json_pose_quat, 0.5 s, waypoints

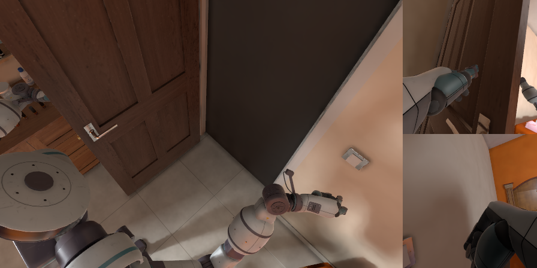R 788 -544 1214, 78 -28 -56, 2 -88 47, 0, tips 30 54 100, 26 60 154, 8 55 93. L 277 590 1100, 17 -87 -46, -82 14 -56, 0, tips 83 -118 99, 33 -100 129, 7 -105 138. Camera 229 -407 2215, 33 36 -87, 73 -68 0
{"right": {"position": [0.788, -0.544, 1.214], "rotation": [0.216, 0.875, 0.115, 0.418], "gripper": 0.000, "thumb": [0.030, 0.054, 0.100], "index": [0.026, 0.060, 0.154], "middle": [0.008, 0.055, 0.093]}, "left": {"position": [0.277, 0.590, 1.100], "rotation": [0.178, 0.442, -0.733, 0.486], "gripper": 0.000, "thumb": [0.083, -0.118, 0.099], "index": [0.033, -0.100, 0.129], "middle": [0.007, -0.105, 0.138]}}

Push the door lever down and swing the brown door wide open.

{"done": true}
